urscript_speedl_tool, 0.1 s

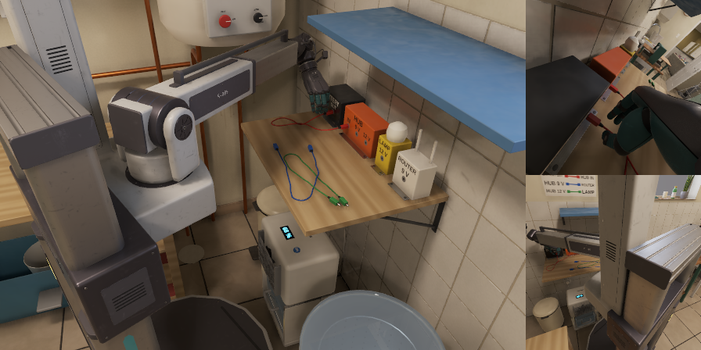R 200 656 1329, 10 99 3, 36 -1 -93, 21, tips 15 30 122, 21 66 123, 4 66 123, -12 65 119, -28 68 108. Base. Camera 722, -1 58 81, 100 2 0

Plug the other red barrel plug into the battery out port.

speedl(in_tool([-0.138, -0.009, -0.039, 0.00, 0.00, 0.00]), a=5)
rq_move(200)
set_thumb([0.000, 0.000, 0.000])
set_index([0.000, 0.000, 0.000])
set_middle([0.000, 0.000, 0.000])
set_ring([0.000, 0.000, 0.000])
set_little([0.000, 0.000, 0.000])
set_base([0.000, 0.000, 0.00])
